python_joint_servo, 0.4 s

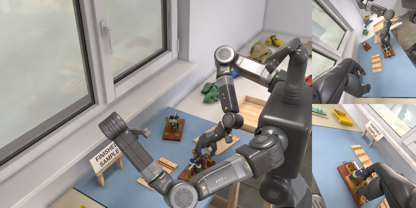R joints 105 7 -126 133 38 -70 123, 297 22 101, 0 2 -100, 93 36 0, 21, tips 13 29 124, 24 61 125, 9 70 128, -10 42 56, -22 42 51. L joints 68 53 -22 78 97 -114 -49, 448 382 344, 0 -1 -100, -26 97 -1, 17, tips 15 -24 124, 15 -69 126, 7 -43 74, -10 -40 66, -21 -40 59. Torso joints 369. Base. Camera -117 1156 1167, 43 -72 -54, -87 -49 -4
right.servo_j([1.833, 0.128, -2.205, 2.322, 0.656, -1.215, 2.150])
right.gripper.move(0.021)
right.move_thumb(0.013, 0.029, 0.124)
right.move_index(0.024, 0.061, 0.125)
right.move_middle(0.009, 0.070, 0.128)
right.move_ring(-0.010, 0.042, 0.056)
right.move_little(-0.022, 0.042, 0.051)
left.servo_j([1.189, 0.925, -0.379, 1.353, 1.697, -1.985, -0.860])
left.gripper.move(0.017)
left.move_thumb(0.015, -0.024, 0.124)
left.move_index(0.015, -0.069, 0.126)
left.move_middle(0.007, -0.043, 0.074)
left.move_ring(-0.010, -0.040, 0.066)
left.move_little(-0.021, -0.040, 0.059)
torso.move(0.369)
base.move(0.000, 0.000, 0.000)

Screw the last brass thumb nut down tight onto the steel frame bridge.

right.servo_j([1.568, 0.010, -1.941, 2.127, 1.064, -1.838, 2.674])
right.move_thumb(0.015, 0.026, 0.124)
right.move_index(0.023, 0.067, 0.125)
right.move_middle(0.006, 0.063, 0.123)
right.move_ring(-0.010, 0.040, 0.066)
right.move_little(-0.021, 0.039, 0.059)
left.servo_j([1.195, 0.918, -0.382, 1.375, 1.698, -1.984, -0.835])
left.move_index(0.015, -0.068, 0.126)
left.move_middle(0.006, -0.043, 0.073)
left.move_ring(-0.010, -0.040, 0.065)
torso.move(0.368)
base.move(0.000, 0.000, 0.001)
